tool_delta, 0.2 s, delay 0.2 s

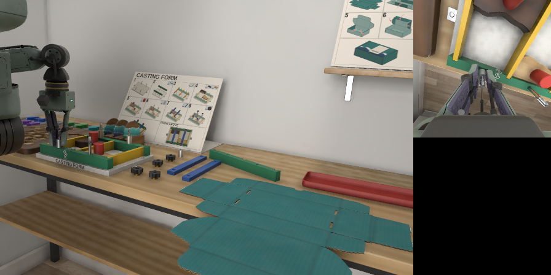R -432 254 1003, 1 100 0, 99 -1 -13, 15. Base. Camera 1173, 1 22 98, 100 -6 0

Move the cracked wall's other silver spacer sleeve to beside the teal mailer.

R500500485500500500485 B500500500
